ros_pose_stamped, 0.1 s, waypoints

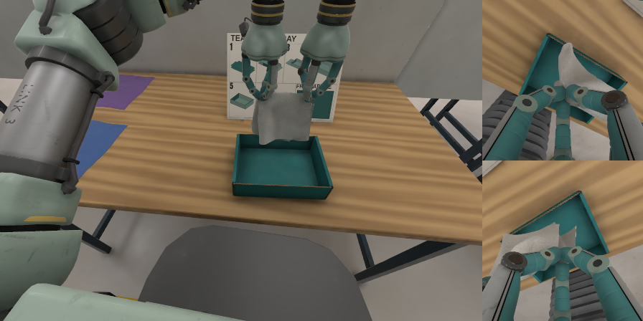R 554 -99 1030, 0 0 -100, -82 -58 0, 1, tips 0 -9 145, 3 0 146, -12 6 145. L 544 23 1030, 0 0 -100, 91 -42 0, 3, tips 0 13 146, 4 -1 147, -9 -5 146. Base. Head 9 49. Camera 104 5 1278, 65 10 -75, 15 -99 -1
right_pose: {position: {x: 0.5540, y: -0.0986, z: 1.0302}, orientation: {x: -0.888, y: 0.460, z: 0.001, w: 0.002}}
right_gripper: {position: 0.0010}
right_thumb: {thumb_x: 0.0000, thumb_y: -0.0092, thumb_z: 0.1446}
right_index: {index_x: 0.0033, index_y: 0.0000, index_z: 0.1460}
right_middle: {middle_x: -0.0115, middle_y: 0.0060, middle_z: 0.1451}
left_pose: {position: {x: 0.5443, y: 0.0234, z: 1.0297}, orientation: {x: -0.843, y: -0.539, z: -0.001, w: 0.002}}
left_gripper: {position: 0.0031}
left_thumb: {thumb_x: 0.0000, thumb_y: 0.0135, thumb_z: 0.1457}
left_index: {index_x: 0.0044, index_y: -0.0010, index_z: 0.1467}
left_middle: {middle_x: -0.0095, middle_y: -0.0049, middle_z: 0.1458}
base: {forward: 0.0000, left: 0.0000, turn_left: 0.000}
head: {pan: 0.149, tilt: 0.849}

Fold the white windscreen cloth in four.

right_pose: {position: {x: 0.5540, y: -0.0924, z: 1.0307}, orientation: {x: -0.888, y: 0.460, z: -0.002, w: 0.000}}
right_gripper: {position: 0.0105}
right_thumb: {thumb_x: 0.0000, thumb_y: 0.0057, thumb_z: 0.1356}
right_index: {index_x: -0.0197, index_y: -0.0119, index_z: 0.1270}
right_middle: {middle_x: 0.0095, middle_y: -0.0051, middle_z: 0.1311}
left_pose: {position: {x: 0.5443, y: 0.0295, z: 1.0296}, orientation: {x: -0.843, y: -0.538, z: 0.000, w: 0.000}}
left_gripper: {position: 0.0126}
left_thumb: {thumb_x: 0.0000, thumb_y: -0.0041, thumb_z: 0.1358}
left_index: {index_x: -0.0205, index_y: 0.0119, index_z: 0.1273}
left_middle: {middle_x: 0.0134, middle_y: 0.0077, middle_z: 0.1289}
base: {forward: 0.0000, left: -0.0038, turn_left: 0.000}
head: {pan: 0.152, tilt: 0.850}
